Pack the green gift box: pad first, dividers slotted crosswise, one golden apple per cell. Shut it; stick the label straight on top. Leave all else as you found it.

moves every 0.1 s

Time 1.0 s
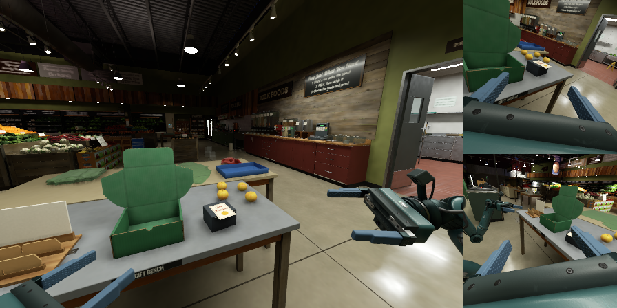C510 R563549336402507517515472595110e613598274 L443566320540506592592496460110e431627233 E482510

hold
R500497500 L500497500
R500491500e500491500 L500491500e500491500
R500485500e499485499 L500486500e501484498
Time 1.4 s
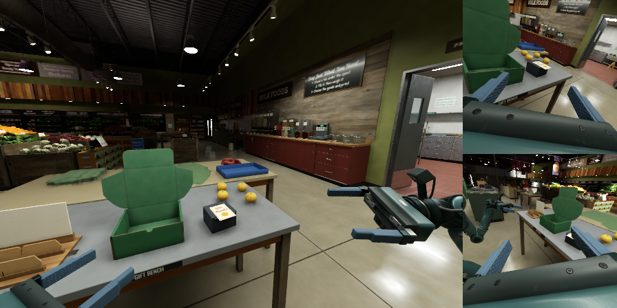C510 R563548336402507517515472595110e614599274 L443566320540506592592496460110e430628234 E482510

R500486500e499485499 L500485500e501484497
R500492500e500491499 L500492500e501491499
Le500497499
L500500500
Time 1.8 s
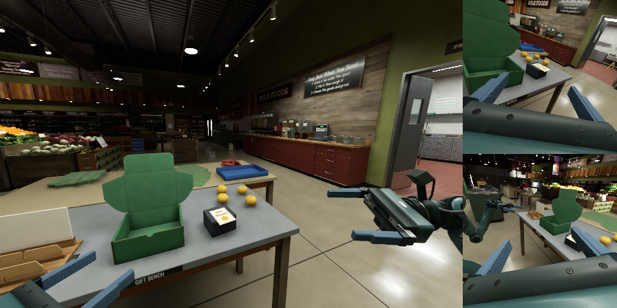C510 R563549336402507517515472595110e613598274 L443567320540506592592496460110e431627233 E482510

hold
hold
B501500500
B506502501
B514506501
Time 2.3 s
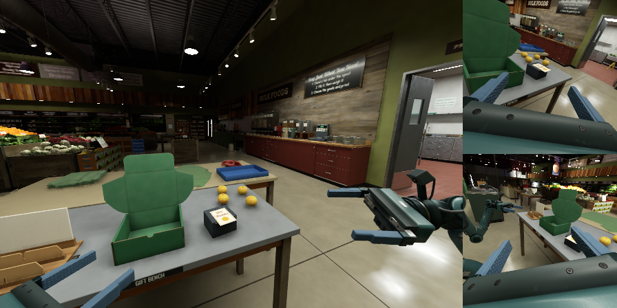C510 R563549336402507517515471595110e614598274 L443566321540506592592496460110e431627233 E482510

B524510502
B534513503
B542516504
B549518504
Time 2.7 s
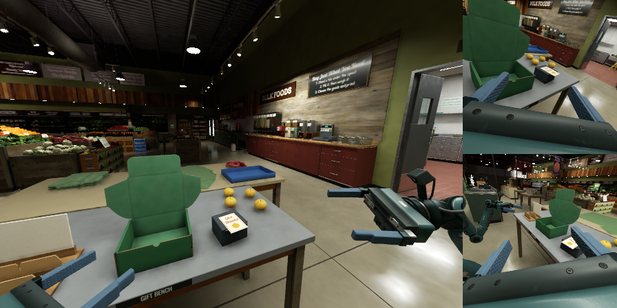C510 R563549336402507517515472595110e615598272 L443566320540506592592496460110e432627231 E482510

B554521505
B558522506
B561524506
B562524506
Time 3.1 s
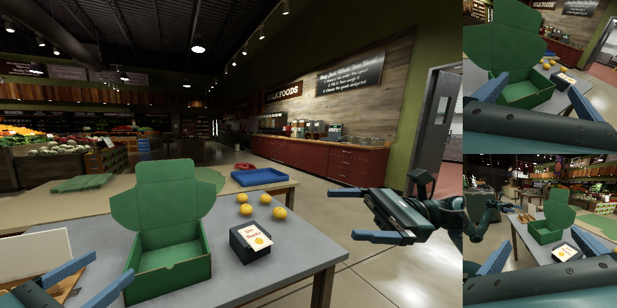C510 R563549336402507517515472595110e616598271 L443566320540506592592496460110e433627230 E482510

B562524505
B560523505
B557522505
B552520505
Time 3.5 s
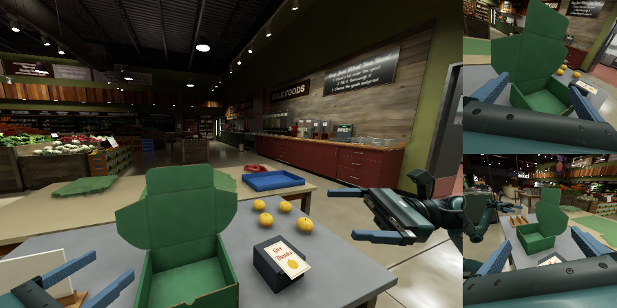C510 R563549336402507517515472595110e616598271 L443566320540506592592496460110e433627231 E482510

B546517504
B538515504
B530512503
B521508502
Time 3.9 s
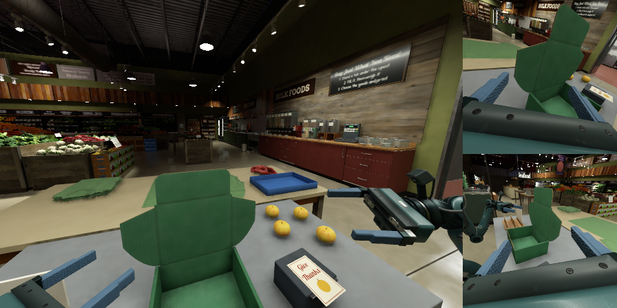C510 R563549336402507517514472595110e615598273 L443566320540506591592496460110e432627232 E482510

B511504501
hold
hold
hold
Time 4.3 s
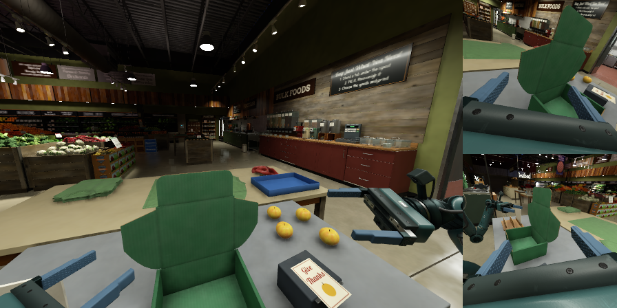C510 R563549336402507517515471595110e613598274 L443566321540506592592496460110e430627233 E482510

hold
hold
E501507
E505530
E510562
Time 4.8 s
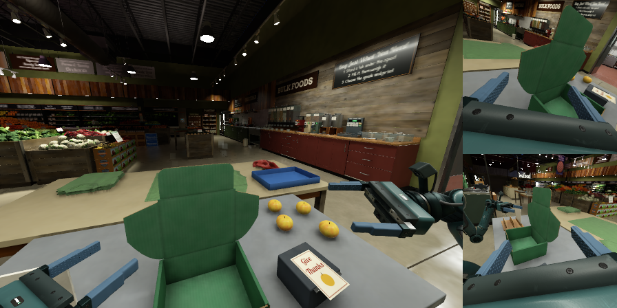C512 R564548336402507518515472595110e614597273 L444566321540506591592496460110e431627233 E482512

E514591
E516605
E515598
E511570
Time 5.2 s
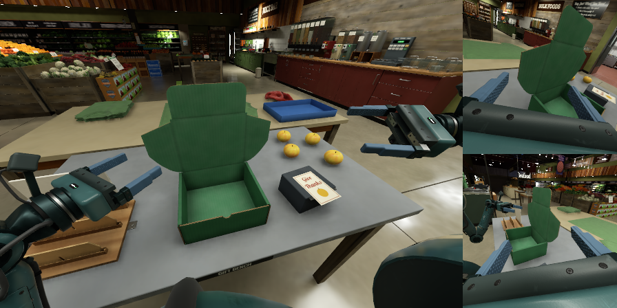C538 R571540333403507524521472594110e616589267 L450557326546506589589496454110e431619239 E486538

hold
hold
hold
hold
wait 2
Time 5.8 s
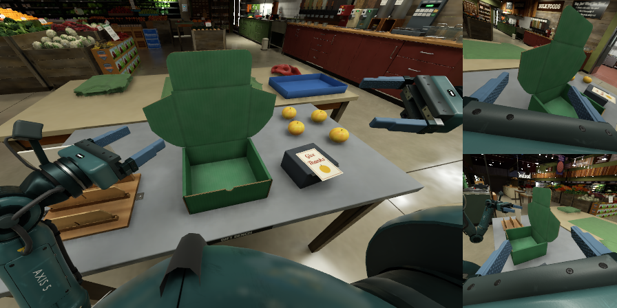C543 R572538333404507525522472593110e617587266 L451556327547506588588496453110e431617241 E487543

L499501500500500500460
L496505498499501502460
L491511496497503504460
L482520494494506507460
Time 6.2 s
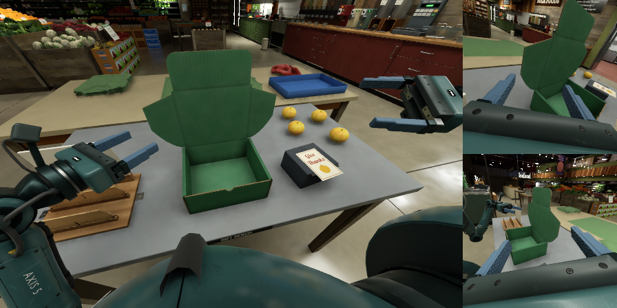C543 R572538333403507525522472593110e617587266 L448559326550511586587498450082e428617239 E487543

L475528492492508510460
L471529490491509512460
L471524488490509513461
L472511487490509513500
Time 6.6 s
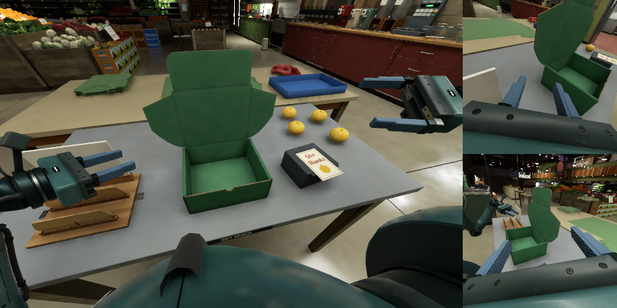C543 R572538333403507525522472593110e617587266 L436571321557532576579506439046e413613233 E487543

L474497487490508513500e459476512
L475486486489507514500e457469519
L475480486489506514500e454462519
L475477486489506514500e450452509
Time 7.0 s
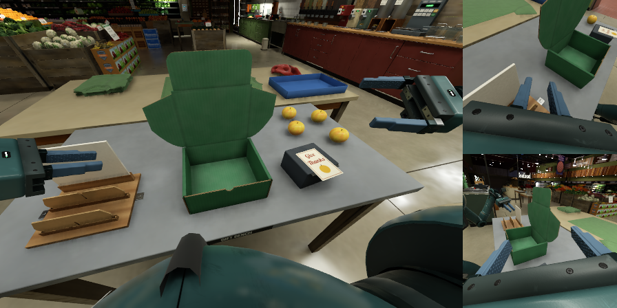C543 R572538333404507525522472593110e617587266 L425564315555555563570511429030e393599239 E487543

L475478487489507514500e450443499
L475481492490509512500e457441494
L474486500491510510500e467445496
L472490508492512509500e477451504
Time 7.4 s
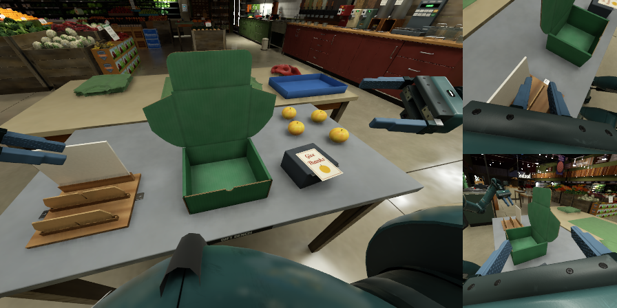C543 R572538333404507525522472593110e617587266 L413557313551573545557511418030e375575238 E487543

L470494514492514507500e487460514
L469496518492515506500e495467524
L470496519493515506500e500471530
L472496518493515506500e503472531
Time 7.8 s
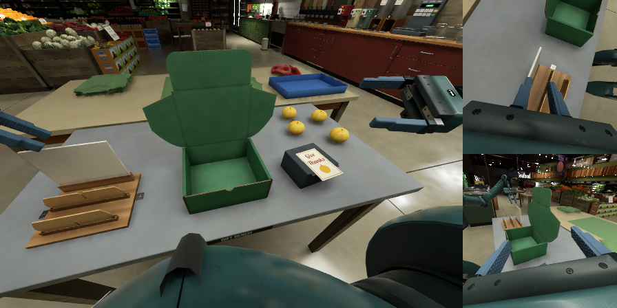C543 R572538333404507525522472593110e617587266 L400555321552582524535505407030e372559248 E487543

L475497517493514506500e506474531
L481498513495510505500e505478521
L488499508497506504500e501479509
L494500504499503502500
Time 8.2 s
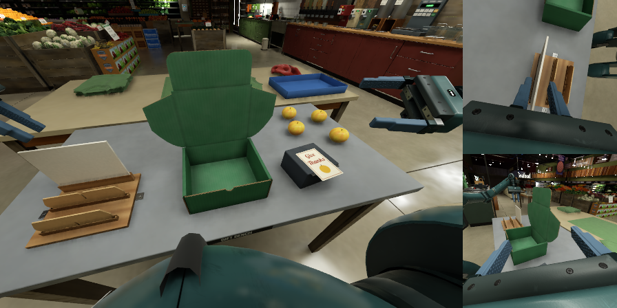C543 R572538333404507525522472593110e617587266 L393554325549587511522500402030e373549257 E487543

hold
hold
hold
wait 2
L502505500
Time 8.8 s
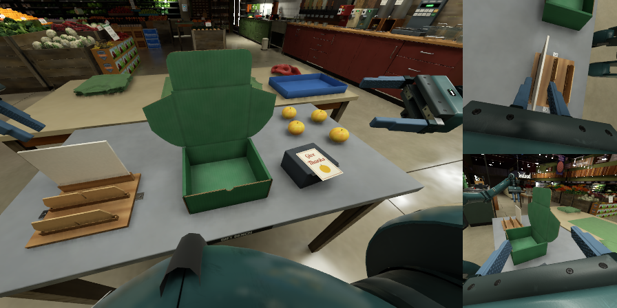C543 R572538333404507525522472593110e617587266 L393554325549587511522500402030e373548257 E487543

L505511500e497501493
L508518501e495498489
L510522502e495499487
L511523502e497503492
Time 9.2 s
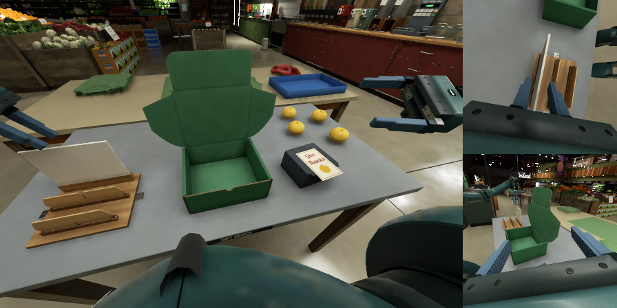C543 R572538333403507525522472593110e617587267 L395560326549587511522500402030e371548253 E487543

L510520502
L508514502
L505509501
hold
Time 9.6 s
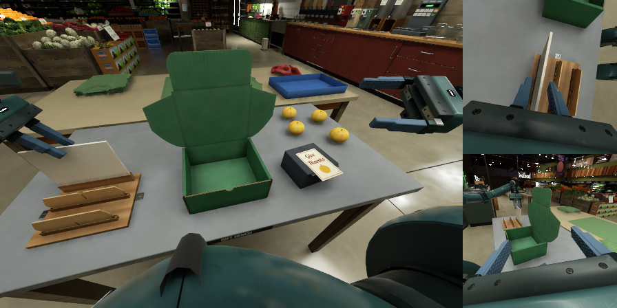C543 R572538333403507525522472593110e617587266 L400568327549587511522500402030e371550251 E487543

L500501500
hold
hold
L500500500500500500492
hold
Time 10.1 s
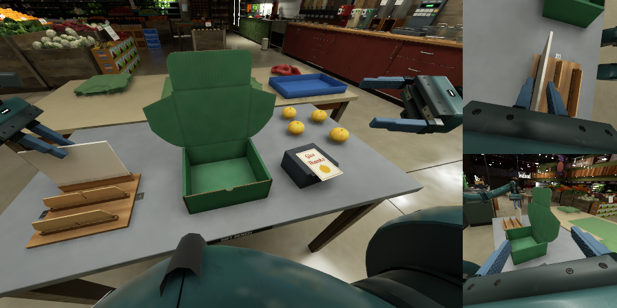C543 R572538333404507525522472593110e617587266 L400568327549586511522500402022e371551251 E487543

L500500500500500500492
L500500500500500500492
L500500500500500500493
L500500500500500500494
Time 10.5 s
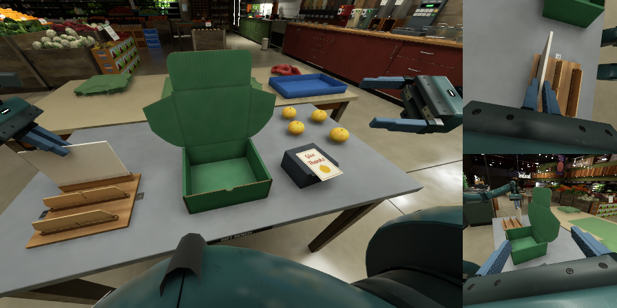C543 R572538333404507525522472593110e617587266 L400569327549586511522500402006e371551251 E487543

L500500500500500500496
L500500500500500500497
hold
hold
L500496500
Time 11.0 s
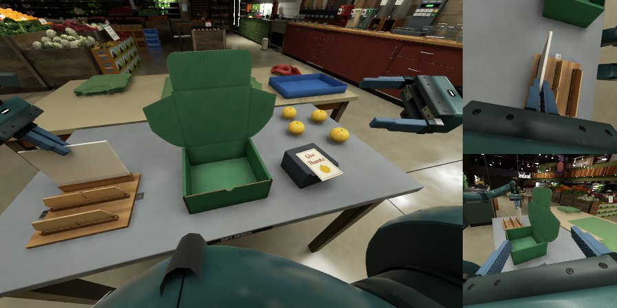C543 R572538333404507525522472593110e617587266 L400569327549586511522500402004e371551251 E487543

L500491500
L502482500
L505473500501500500500
L513470499502501501500
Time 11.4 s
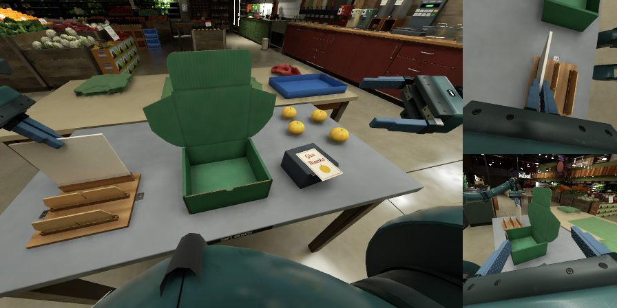C543 R572538333404507525522472593110e617587266 L400561327549587512522501402004e372548253 E487543

L525473498504502501500
L536478497507503500500
L545482496508503500500
L549485496508504501500
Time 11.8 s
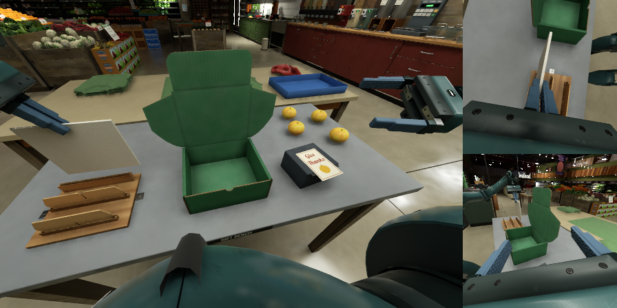C543 R572538333403507525522472593110e617587266 L415551325548586518518510402004e372546255 E487543

L550485497509504501500
L550486496510503501500
L550488495510502501500
L550492495510501502500
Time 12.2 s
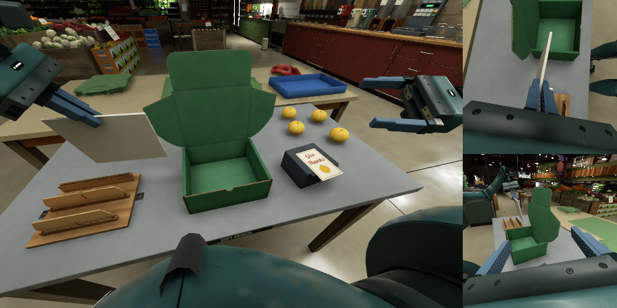C543 R572538333403507525522472593110e617587266 L437545323547584528513524404004e375545261 E487543

L550496496512498504500
L550499495514496505500e511490518
L549501494514495505500
L549503494514495505500
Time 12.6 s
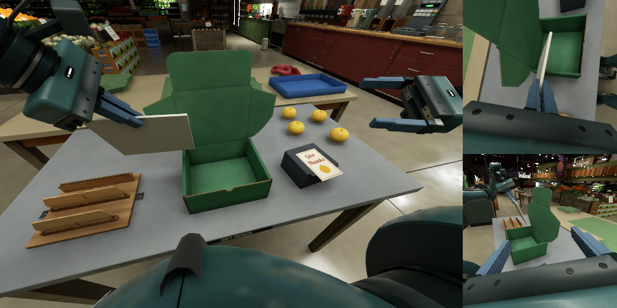C543 R572538333404507525522472593110e617587266 L456544321540581543515541410004e380542269 E487543

L550505495514496504500
L550507496514498503500
L549510497513499501500
L548512498512500500500
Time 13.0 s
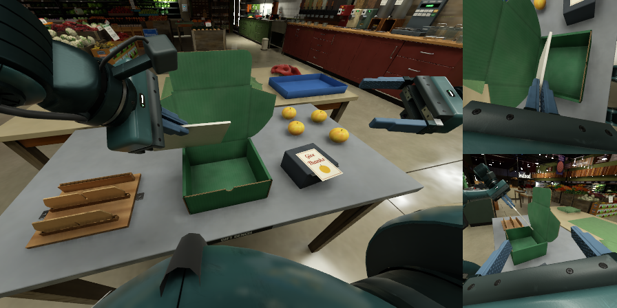C543 R572539333404507525522472593110e617588266 L481548319533570563516562423004e393538284 E487543

L546512498512501500500
L538510499510501500500
L526507499507501499500
L514503499504500499500
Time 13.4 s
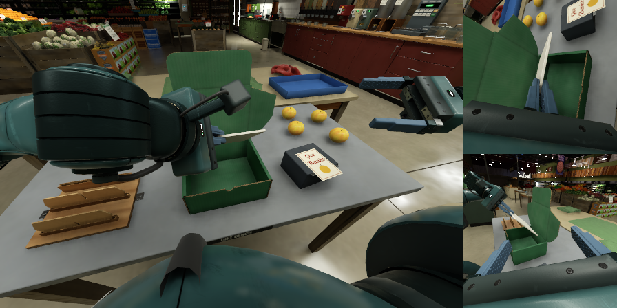C543 R572539333404507525522472593110e617588266 L497552318534560572516572433004e407537294 E487543

L505501499
L501500500
hold
hold
L500505501501500501500
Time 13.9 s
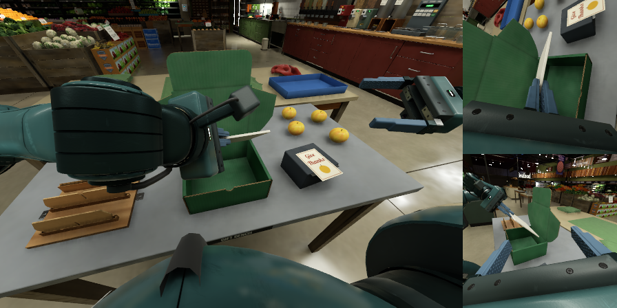C543 R572539333404507525522472593110e617588266 L499552318534559573516573434004e409537295 E487543

L499511502
L499520502502501501500
L499527503503501501500
L499531504503500500500
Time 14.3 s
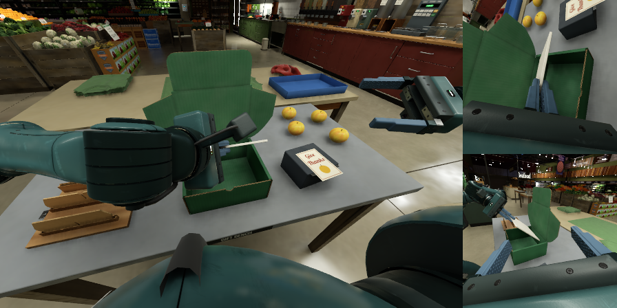C543 R572539333404507525522472593110e617588266 L499560319534557575514575436004e407542294 E487543

L498531504503500500500
L498529504503501501500
L499525504503500501500
L499523504
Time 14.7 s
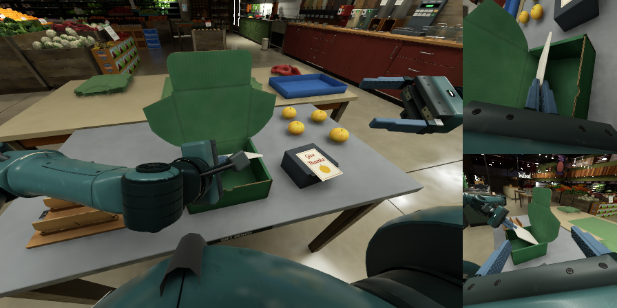C543 R572539333404507525522472593110e617588266 L498573320534554577514578439004e406551293 E487543

L499521505501500500500
L498519505
L498517504501500501500
L499513503e499503499
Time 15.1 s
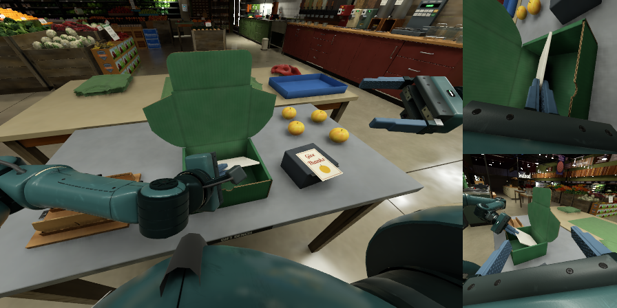C543 R572539333404507525522472593110e617588266 L497582322534553578513579441004e404556291 E487543

L500508502501500500514
L500503501
hold
hold
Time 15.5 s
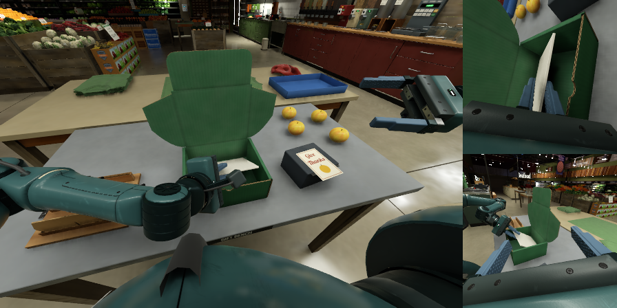C543 R572538333404507525522472593110e617587267 L497583323534552578513580441018e404556291 E487543

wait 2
L501498497
L502495494
L502489490
L502483487500500500508
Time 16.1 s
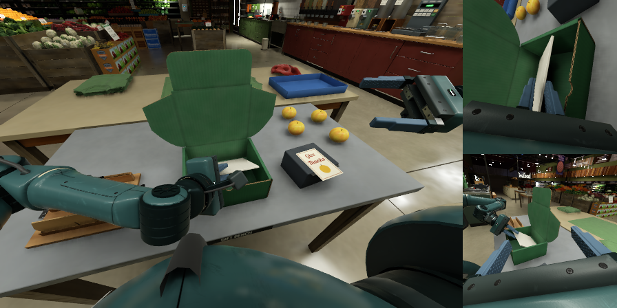C543 R572538333404507525522472593110e617587266 L498581320534552578513580441018e405555292 E487543

L497479492498499501500
L490479501495498502500
L478488513491497502500
L466498523488495503500
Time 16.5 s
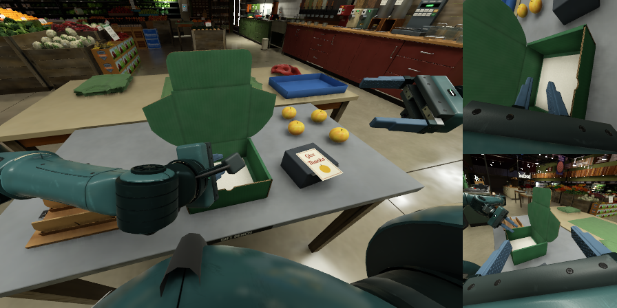C543 R572538333403507525522472593110e617587267 L493573321530559575513576436026e402549291 E487543

L459504528485495504500
L457506528484495504500
L455506518485497501500
L453504507486500498500
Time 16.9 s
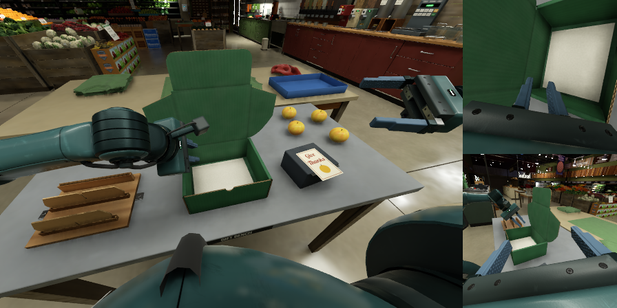C543 R572538333403507525522472593110e617587266 L475575331523575562515560421026e389546281 E487543

L451501496487502495500
L450500488487503493500
L449499485487504493500
L450498484487504493500
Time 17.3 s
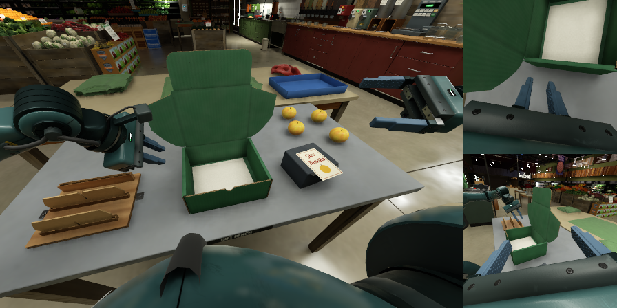C543 R572538333403507525522472593110e617587266 L453575328532584545516542411026e375546261 E487543

L451499484488504492500e481496455
L450501483488503492500
L450504483489501493500
L451506482490500493500
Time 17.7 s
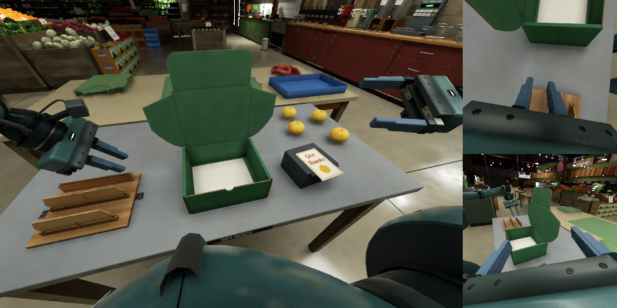C543 R572538333403507525522472593110e617587266 L431576321543585529517524404026e368546242 E487543

L451507482490499493500
L451507482490498493500
L453508483491498493500
L457507484492498494500
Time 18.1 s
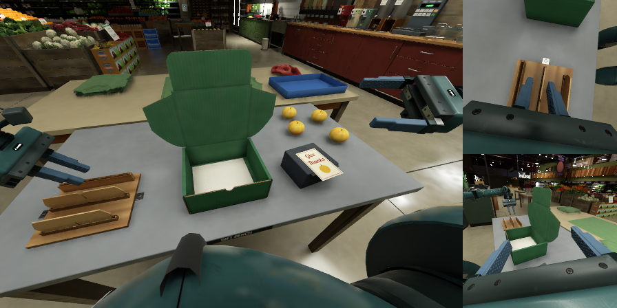C543 R572538333403507525522472593110e617587266 L409579314553583518521508402026e367545230 E487543

L467505488494499496500
L479503492496499498500
L490502496497500499500
hold
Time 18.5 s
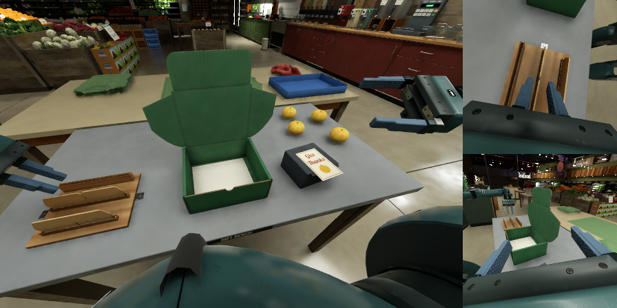C543 R572538333404507525522472593110e617587267 L399580310556582513522500402026e366545228 E487543

hold
hold
L504505501
L507511501
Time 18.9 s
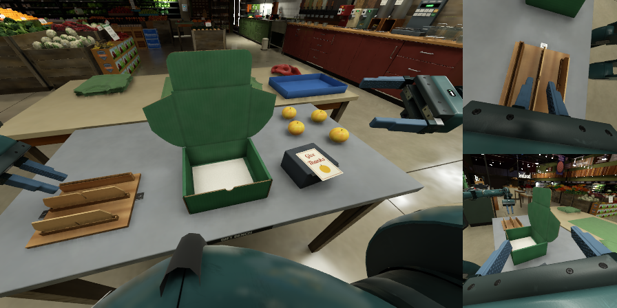C543 R572538333404507525522472593110e617587266 L399581310556582512522500402026e366545228 E487543

L511518502
L514522503
L515523504500499500500
L513519503
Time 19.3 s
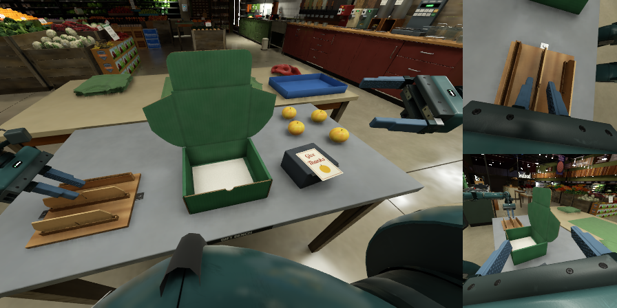C543 R572538333404507525522472593110e617587266 L405590311556582512522500403026e367547229 E487543

L509514502
L506509501
L503504501
hold
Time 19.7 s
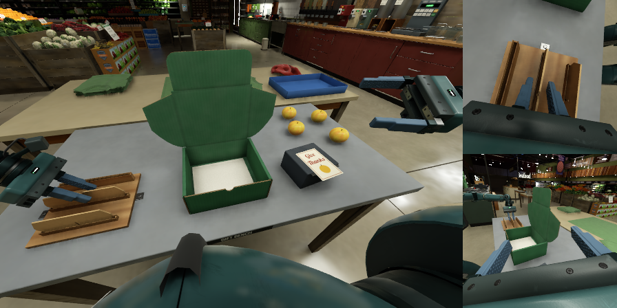C543 R572538333404507525522472593110e617587266 L408594311556582513523500403026e367548230 E487543

hold
hold
L500500500500500500492
hold
L500500500500500500492
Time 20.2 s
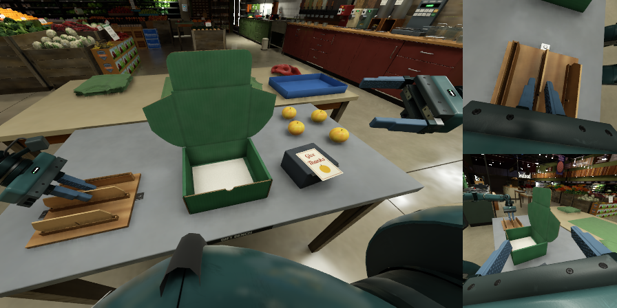C543 R572538333404507525522472593110e617587266 L408594312556582513523500403019e367548230 E487543

L500500500500500500492
L500500500500500500494
L500500500500500500496
hold
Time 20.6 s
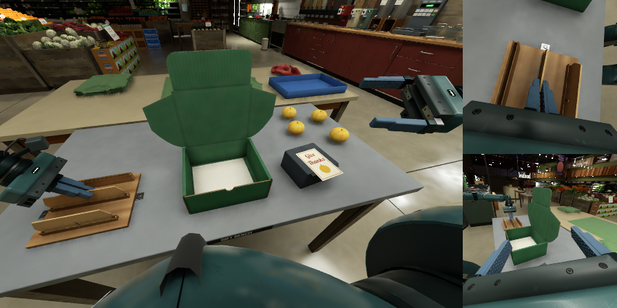C543 R572538333404507525522472593110e617587266 L408594312556582513523500403003e367548230 E487543

L500500500500500500497
L500496500
L500491500
L504483501
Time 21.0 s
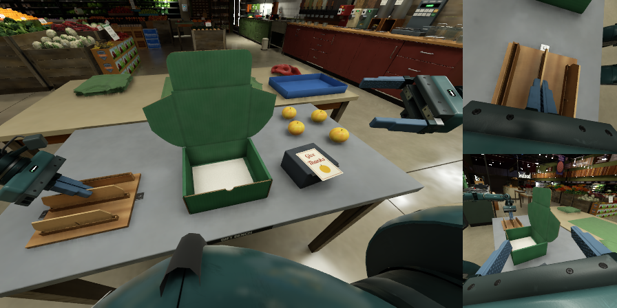C543 R572538333404507525522472593110e617587266 L408592312556582513522500403002e367548230 E487543

L512476502
L523473505e500494510
L535473508500501499500
L543475510
